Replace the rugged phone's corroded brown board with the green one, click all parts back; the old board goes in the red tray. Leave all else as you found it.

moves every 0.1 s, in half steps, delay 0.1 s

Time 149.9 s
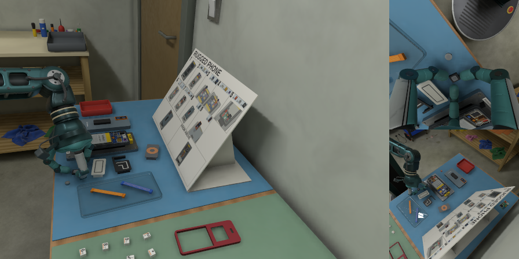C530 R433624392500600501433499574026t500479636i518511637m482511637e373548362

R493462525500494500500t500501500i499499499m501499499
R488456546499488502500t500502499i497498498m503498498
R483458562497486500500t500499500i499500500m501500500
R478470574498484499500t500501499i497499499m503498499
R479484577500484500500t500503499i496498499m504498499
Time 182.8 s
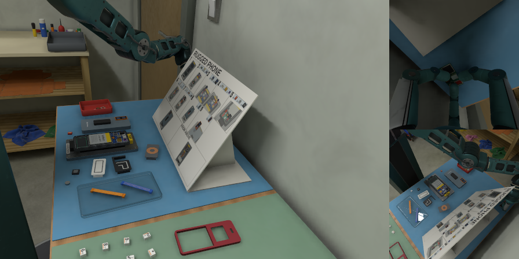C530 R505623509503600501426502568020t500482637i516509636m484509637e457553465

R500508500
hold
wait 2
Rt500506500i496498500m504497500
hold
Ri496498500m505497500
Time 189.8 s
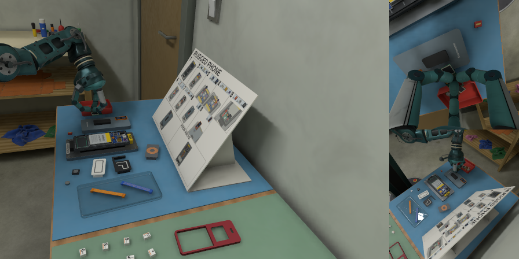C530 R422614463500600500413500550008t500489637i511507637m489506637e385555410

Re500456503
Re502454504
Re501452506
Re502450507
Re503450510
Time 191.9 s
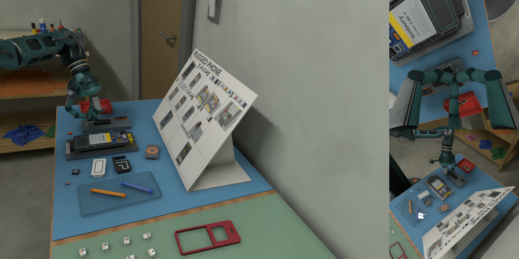C530 R423612443501600500416501554008t500489637i511507637m489506637e381550390

R509500399500510497500
R507506412498508499500
R506508429500506500500
R504514452500504500500
R502516474
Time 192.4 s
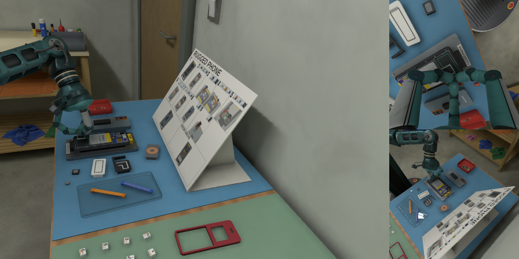C530 R425613421502600501420502560008t500489637i511507637m489506637e376556373

R502512491
R500506497498500499500
R500500500t500509494i487492489
hold
hold
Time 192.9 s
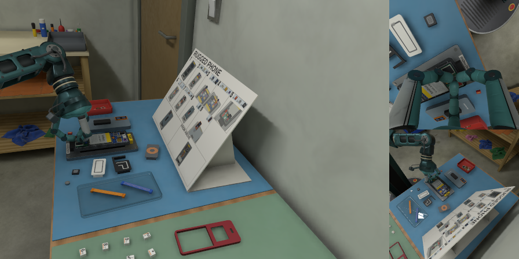C530 R425615418503600500421502561008t500489637i511507637m489506637e376556372

R500500500
R500502500498500503500
R502502501497500508500
R502502501496500509500
R502502501496500509500
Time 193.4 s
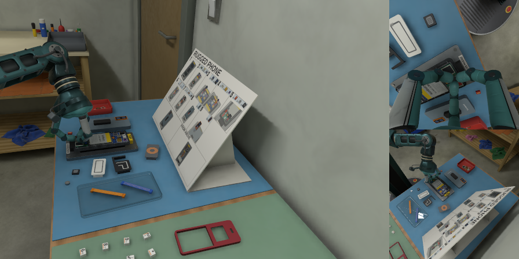C530 R425616418500600499421501561008t500489637i511507637m489506637e377556373

R500504500
R500506500
R500508500
R500508500
R500512500501500498500
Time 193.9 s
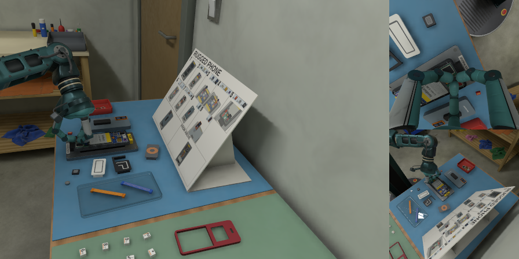C530 R425617418497600497421499561008t500489637i511507637m489506637e378555375

R500516500502500494500
R500518500503500492500
R500522500503500492500
R500520500502500494500
R500514500t500510494i487493491
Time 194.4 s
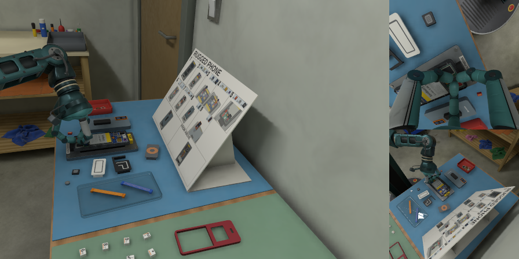C530 R425617418503600500421503561008t500489636i512507636m489506636e377556374

R500508500
R500506500
R500504500
hold
hold
R500500500
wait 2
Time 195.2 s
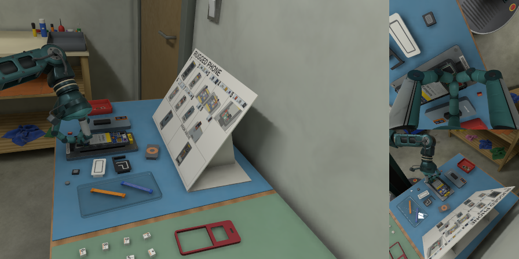C530 R425617418503600499421503561008t500489637i512507636m489506637e376556373

hold
Rt500508494i489494492m512493491
Rt500504498i495497497m505497497
Rt500499500i501500500m499500500
hold
Rt500498500i502501500m498501500
Rt500497500i503502500m497502500
Rt500494500i505503500m495503500
Ri503502500m496502500
hold
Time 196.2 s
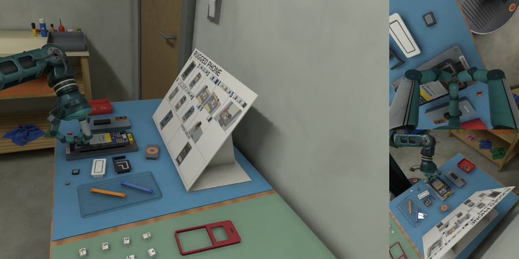C530 R425617418503600499421503561019t500483637i516509636m485509637e376556373

hold
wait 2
R500494500t500497500i502501500m498501500
R501488498
R504480488500502500500i502501500
R509478472500506500500
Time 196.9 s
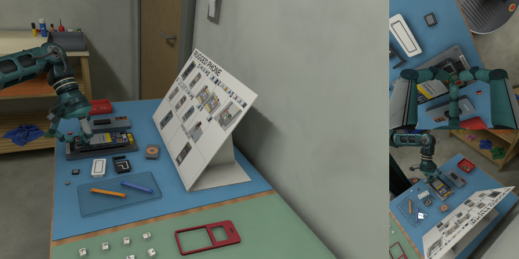C530 R426615418503600500421503561024t500479637i518510636m482510637e376556372

R516482447500510503500
R521492426500514503500
R523508417500516503500
R523520424500516503500
R519528439500512503500
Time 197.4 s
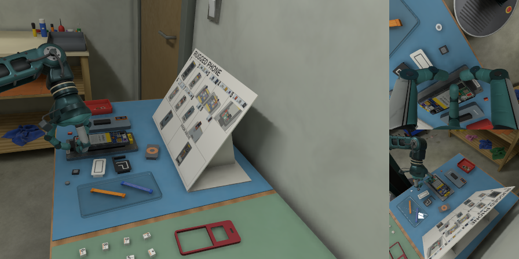C530 R431615401501600500429500570025t500479637i518510637m482510637e373558364

R515530451499508502500
R511526463500506500500
R507520475500504500500
R503512487
R501504496
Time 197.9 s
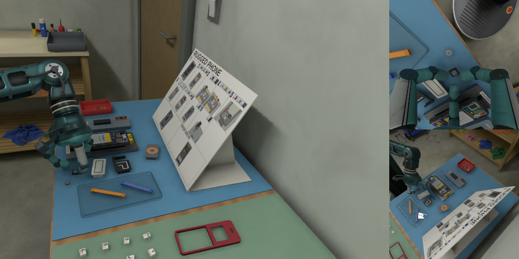C530 R433620392500600500432499573025t500479637i518510637m482510637e372558361

hold
hold
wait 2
R500508500
R500516500498502499500
R500518500
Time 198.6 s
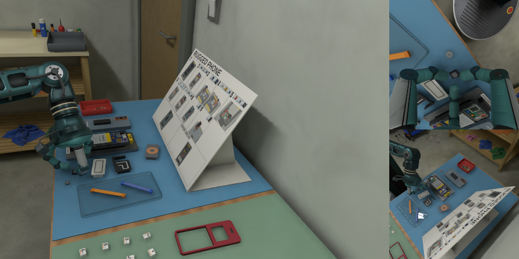C530 R433621392500600500432500573025t500479637i518510637m482510637e372558361

R500514500
R500508500
hold
hold
Rt500504500i497499500m503498500
Rt500506500i496497500m505497500
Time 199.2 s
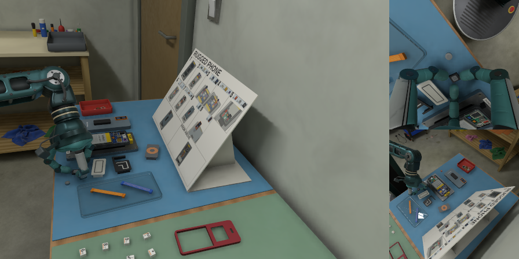C530 R433624392500600500433500574025t500479637i518510637m482510637e372558361

hold
Rt500505500i496497500m505497499
Rt500499500i495497500m501499499
Rt500500498i498499498m502499498
Rt500502497i496497496m505497496
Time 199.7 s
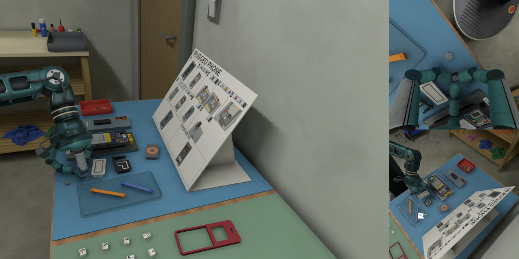C530 R433624392500600500433501574016t500484637i514508638m486508637e372558361

Rt500504497
hold
Rt500503498i497498498m505497497
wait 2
R500498500m504497497
R500492503
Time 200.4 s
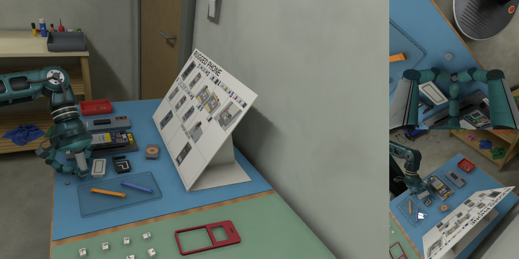C530 R433624392500600500433501574016t500483636i514508636m486508637e372558361

R499484512500498500500
R496476525500494500500
R491466541500490500500
R486462555500486500500
R486466562500484500500
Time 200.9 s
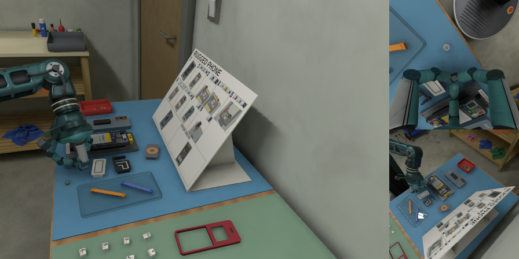C530 R432618398501600500429501571016t500483636i514508636m486508637e373558364

R486476562502486501500
R486488557502488501500
R488498552502490501500
R492506537500492500500t500503499m504496497
R496510525m504496497
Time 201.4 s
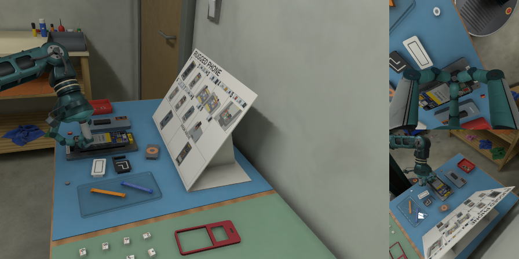C530 R429614411500600500422500563016t500483636i514508636m486508637e376557369

Rm504496497
Rt500503498m504496497
R500500500i498498498m504496497
Ri498498498m504496497
Ri498498498m504496497
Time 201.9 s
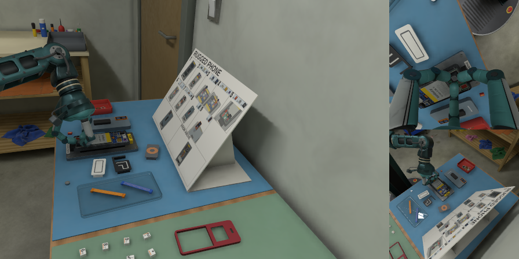C530 R428615415501600500421500562016t500483637i514508636m486508637e377556371

R500502500i498498498m504496497
R500504500500498500500i498498498m504496497
R500506500i498498499m504496498
R500506500i498498499m504496497
R500506500i498498499m504496497
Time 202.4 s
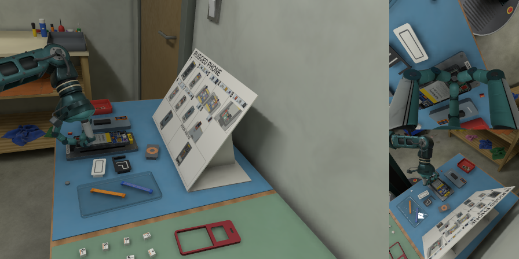C530 R428616415501600500421500561016t500484637i514508636m486508637e376556371

R500506500i498498499m504496497
R500506500i498498499m504496497
R500506500i498498499m504496497
R500508500i497497498m504495496
R500510500t500504498i497497498m505495497
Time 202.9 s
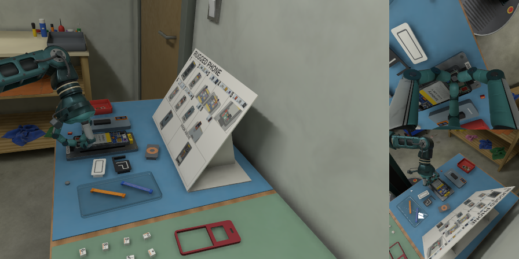C530 R428617415501600500421500561016t500483636i514508636m486508637e377556371

R500506500i496497497m505495496
R500504500t500504498i496497498m505495497
R500502500i496497498m505495497
R500500500i496497498m505495497
Ri496496498m505495497
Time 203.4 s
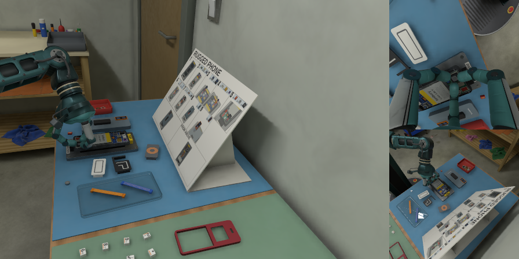C530 R428617415501600500421500561016t500484636i514508637m486508637e376556371

Ri496496497m505495496
Ri497497498m504495497
Ri497497497m504495496
Rt500503498i498498498m503496497
Rt500501499i499499499m501499499
Rt500499500i501500500m499500500
Rt500498500i501501500m499501500
Rt500497500i502501500m498501500
Rt500497500i503502500m497502500
Rt500497500i503502500m496502500
hold
Rt500499500
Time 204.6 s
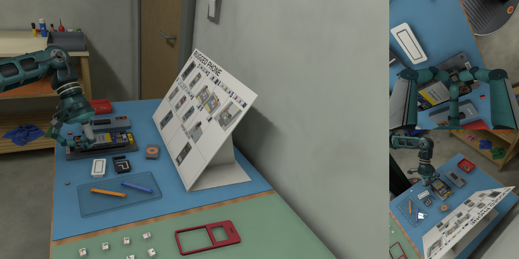C530 R428617415501600500421500561025t500479636i518510636m482510637e376556371

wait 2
R500494500t500501500i499500500m501499499
R500486497500502500500t500503499i497498498m504498498
R502478481500508500500t500503500i498499500m502499500
R503476460500514500500t500501499i499499499m501499499
R508486433500524500500t500502499i497498499m503498499
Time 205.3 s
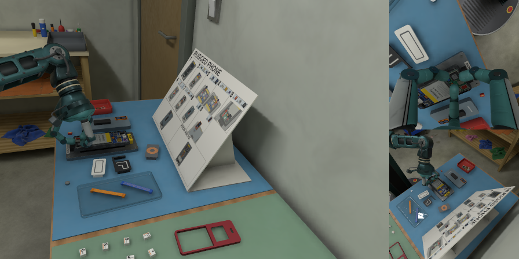C530 R428615413501600500422500563021t500481636i516509635m484509636e376557370

R508500413499532502500t500499500i500500501m501500500
R510516407499536502500t500501500i498499499m502499499
R511526410500536500500t500500501i501500501m500500501
R509528419500532500500t500501500i499499499m501499500
R507526428498526499500t500503499i496498498m504498498
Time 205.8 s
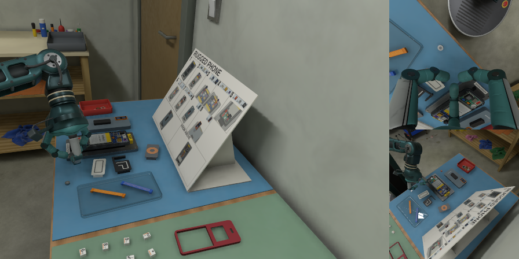C530 R430616393500600501441500581018t500482636i515508635m486508635e372558362

R506520446498518499500t500500501i500500501m499500501
R503514462498510499500t500500501
R503506480500504500500
hold
hold
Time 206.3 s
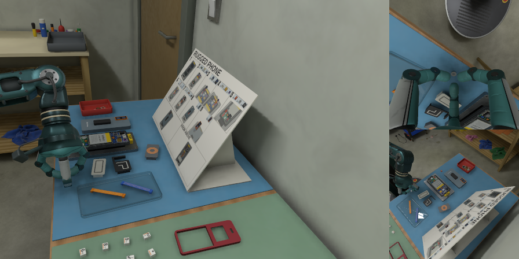C530 R432620380500600500454500589017t500483636i514508636m485508636e369558358

hold
R499510502
R499518502
R499520502
R502514501
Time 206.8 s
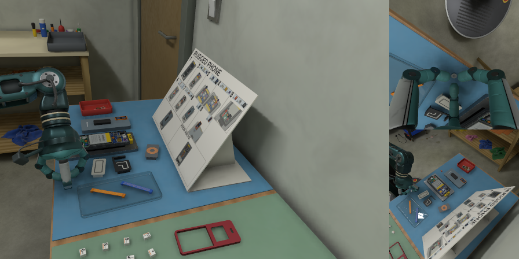C530 R432622380500600500453500589018t500483636i514508636m485509636e369558358

R502508501
hold
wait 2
Rt500505500i496498500m504498500
R498500499497500500500
Rt500505500i496498500m504497500
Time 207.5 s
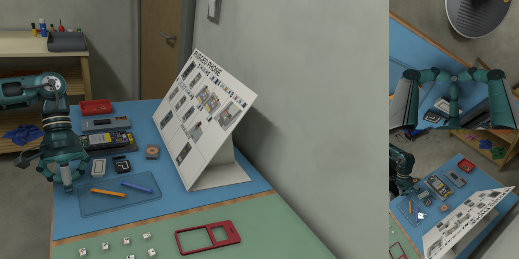C530 R432624381500600500453500589014t500485637i513508636m486508637e370558359

R500500500500500500500t500505500i496497500m504497500
Rt500504500i496498500m504497500
Rt500499500i499500500m502499500
Rt500501498i497498497m503498497
Rt500503497i495497495m505497495
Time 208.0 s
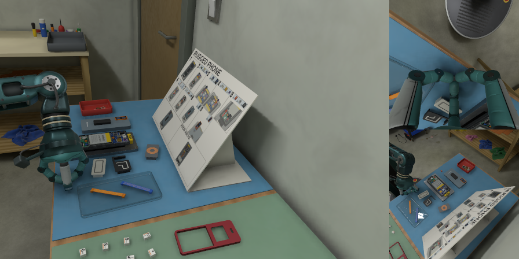C530 R432624381500600500453500589007t500489637i510506637m490506637e370558359

Ri496497496m504498496
Rt500503498i497498497m503498497
hold
Rm503498498
hold
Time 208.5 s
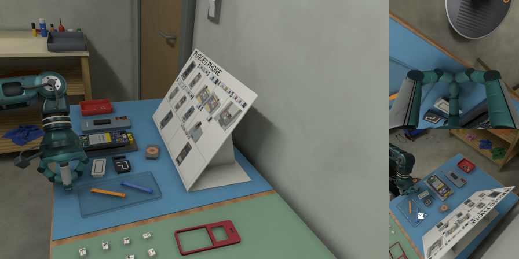C530 R432624380500600500453500589007t500489636i510506636m490506636e370558359

R500496503
R497488510500498500500
R497480528500494500500
R496476548500490500500
R495472569500486500500
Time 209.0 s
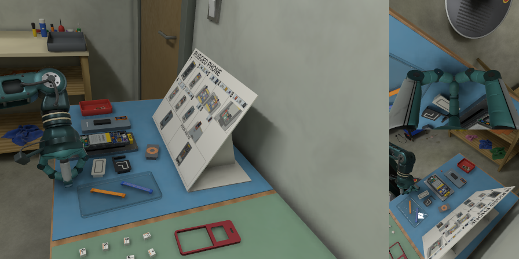C530 R431621384500600500451500587007t500489636i510506636m490506636e371558360

R491468584500482500500
R491468591500478500500
R491472591502476501500
R491480591502476501500
R492492590502478501500
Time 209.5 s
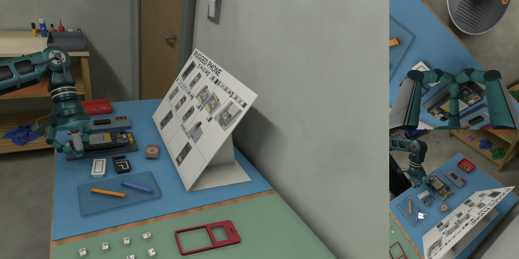C530 R429614403501600499438501579007t500489636i510506636m490506636e376557367

R493502582500482500500
R494506571500486500500
R494508554500490500500
R496510535502494501500
R497508518502496501500
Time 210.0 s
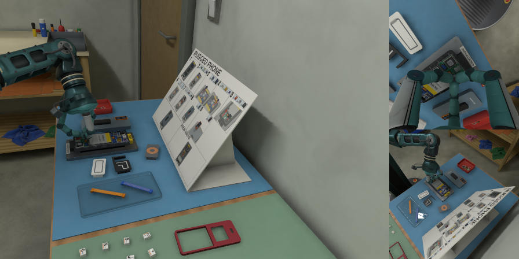C530 R428614423500600499427501568007t500489636i510506636m490506636e380554379

R500504507
hold
hold
hold
R501504498
R501506498500502500500
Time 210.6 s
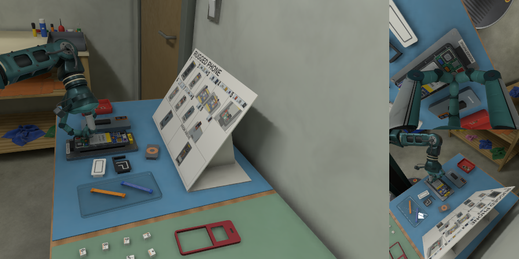C530 R427616425500600500426500567007t500489636i510506636m490506636e381553381

R500506497
R500504500
R500506500
R500506500
R500506500
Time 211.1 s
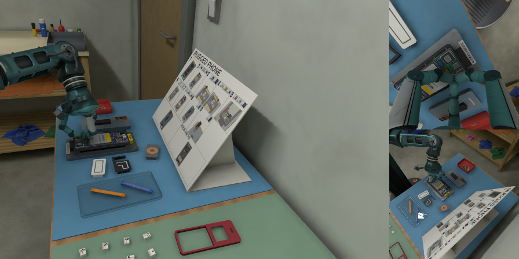C530 R427617425500600500427500568007t500489636i510506636m490506636e381553381

R500508500
R500510500t500504497i496497498m504497498
R500510500i495497497
R500508500i495497498m504497498
R500504500
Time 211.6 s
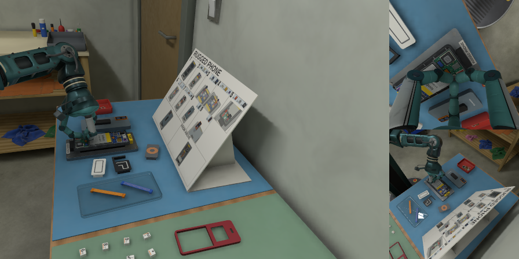C530 R427618425500600500426500568007t500489636i510506636m490506636e381553381

hold
R500502500
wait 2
Rt500503498i496497498m503498498
Rt500501499i499499499m501499499
Rt500499500i501500500m499500500
Rt500498500i501501500m499501500
Rt500497500i502501500m498501500
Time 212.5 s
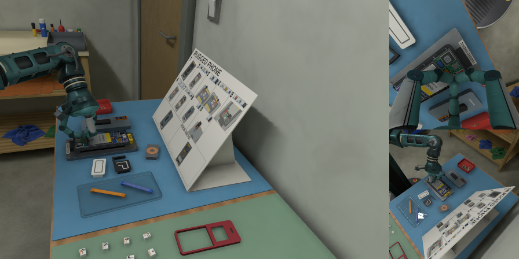C530 R427618425500600500426500568007t500488636i510506636m490506636e381553381

Rt500497500i503502500m497502500
Ri503502500m497502500
Rt500498500
hold
hold
hold
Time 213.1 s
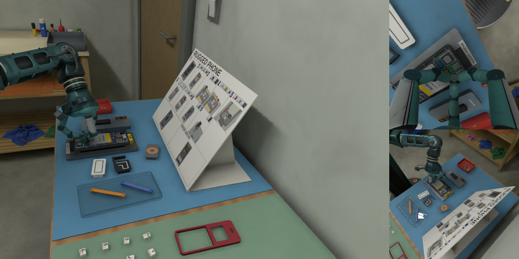C530 R427618425500600500426500568015t500484636i514508636m486508636e381553381

Rt500499501
hold
hold
Rt500499501
hold
hold
hold
hold
Rt500499501
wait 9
R500494500t500497500i501501500m499501500
R499486502500498500500
R490478507500490500500t500498500
R478476516501482498500t500500501
R466484525500476497500t500501500
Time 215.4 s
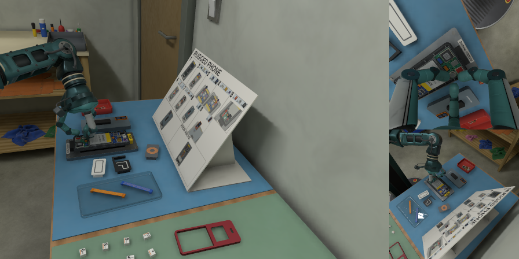C530 R425614427501600500422500563019t500482636i515509636m485509636e379554380

R459496531500470497500t500501500
R456508534500468497500
R456516534501468498500
R460524532501470498500
R464528528501474498500
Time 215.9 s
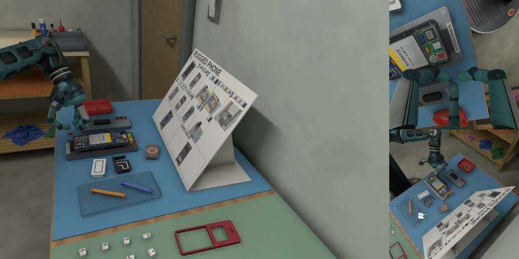C530 R415616435503600500408503540018t500483636i515509636m485509636e375555380

R471526521500480500500
R481520515500488500500
R490510510
R498504503
hold
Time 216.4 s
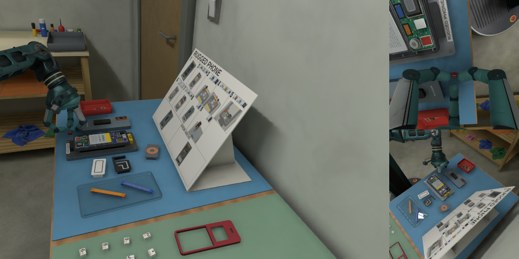C530 R410620439503600501405503531018t500483636i515509636m485509636e373554381

hold
R500508500
R500516500500498500500
R500518500
R500514500
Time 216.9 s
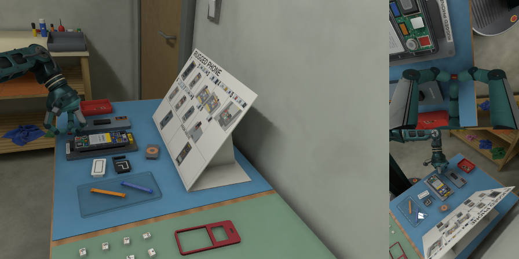C530 R410623438503600501405503530018t500483636i515509636m485509636e373554381

hold
R500502500
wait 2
Rt500505500i496498500m504498500
hold
Rm504498500
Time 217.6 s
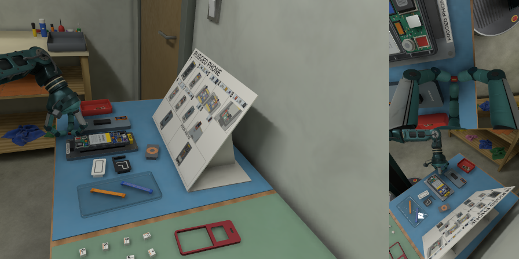C530 R410624438503600501405503530012t500486636i513507636m487507636e374554381

Rt500504500i496498500m504498500
Rt500504500i496498500m504498500
Rt500502500i499499500m502499500
Rt500501498i498499497m503498497
R500502500t500503496i495497495m506497495
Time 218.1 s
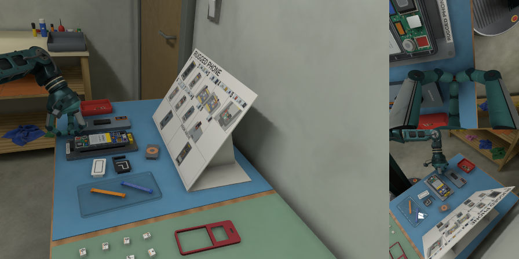C530 R410624438503600501405503530008t500488637i511506637m489506637e373554381

hold
Rm505497496
hold
hold
R504490495
R511480488500498500500
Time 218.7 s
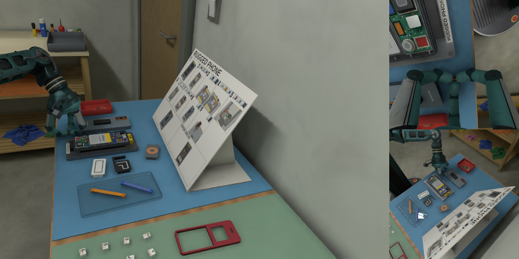C530 R410624438503600501405503530008t500488636i511506636m489506637e373554381

R521468476500492500500
R529464465500488500500
R537466455500486500500
R541472453500486500500
R538482456500486500500
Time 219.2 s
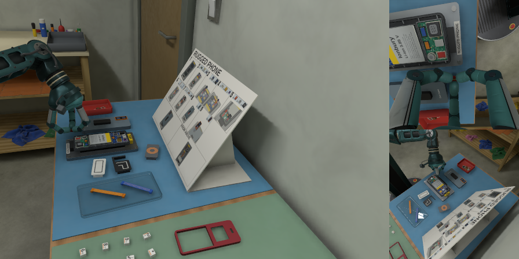C530 R417616430503600501402503522008t500488636i511506636m489506637e373557372

R533492463501490498500
R522504471498494499500
R515508481498496499500
R507508490
hold
